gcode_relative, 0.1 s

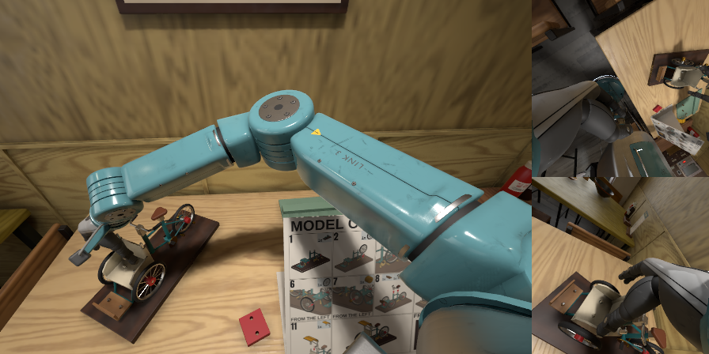R 569 56 160, -1 -1 -100, 86 51 -1, 94, tips 15 -8 124, 24 101 126, 6 102 126. L 417 365 248, -30 -95 0, 0 0 100, 9, tips 15 -30 124, 15 -64 126, 6 -43 74. Base. Head -36 39. Camera 146 -50 593, 63 -46 -62, -59 -81 0

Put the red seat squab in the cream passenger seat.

T1 G91 G1 X-0.5 Y2.1 Z1.3 A0.0 B0.0 C0.0 S93.9
T2 G91 G1 X0.0 Y0.0 Z0.0 A0.0 B0.0 C0.0 S8.5
